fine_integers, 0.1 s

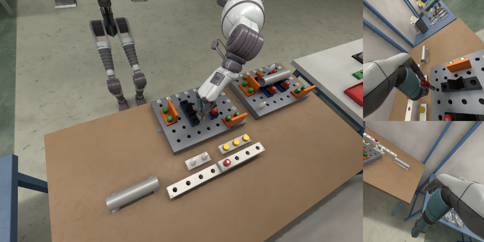R 542 -404 316, 0 0 -100, 100 0 0, 119, tips 21 -14 152, 30 130 154, 6 130 155. L 892 223 178, 15 3 -99, -41 91 -4, 8, tips 21 -38 152, 24 -77 154, 9 -56 78. Base. Camera 1169 -41 674, -45 27 -85, 38 92 9
54225,-40386,31566,22207,22216,36,11900,2129,-1358,15191,2991,12959,15360,576,13027,15451,89210,22280,17797,-6387,29194,-39,821,2123,-3815,15242,2354,-7717,15425,912,-5634,7824,0,0,0

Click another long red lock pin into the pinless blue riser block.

54250,-40410,31556,22205,22205,16,11900,2124,-1353,15192,2996,12954,15362,572,13023,15453,86638,21207,16678,-5467,29504,-100,0,2338,-5687,14677,2637,-5927,14852,912,-5636,7814,0,5,-1
